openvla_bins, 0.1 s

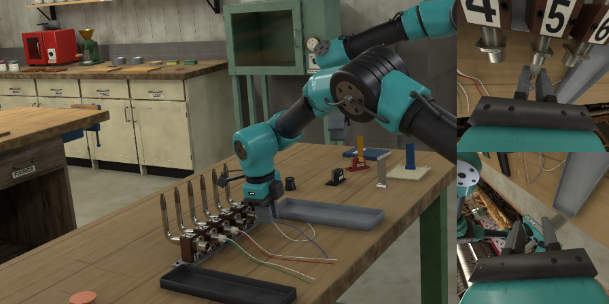R 270 -52 1611, -16 83 -54, 25 56 79, 32. L 95 153 1552, 19 90 38, 53 -43 73, 15. Camera 1443, -9 -96 -25

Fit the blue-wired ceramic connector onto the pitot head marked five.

128 128 128 128 128 128 86 127 128 129 128 128 128 1
